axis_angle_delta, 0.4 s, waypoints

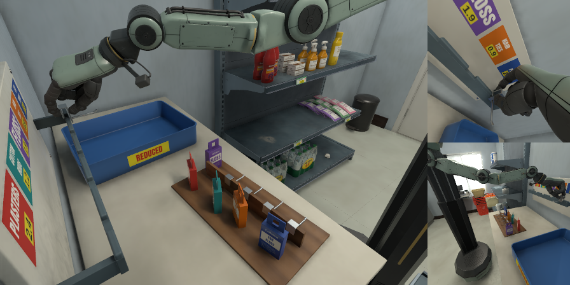R 743 623 307, 50 -2 -87, 48 84 26, 0, tips 25 66 141, 28 98 150, 7 42 92, -13 40 81. Camera 178 892 552, 45 -70 -54, -84 -54 -1

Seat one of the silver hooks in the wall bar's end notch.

position: 0.0 0.1 -2.3; rotation: 0.75 -0.66 0.01 1.0; thumb: -0.2 0.4 -0.2; index: 0.0 -0.4 0.0; middle: 0.0 -0.1 0.0; ring: 0.0 0.0 0.0
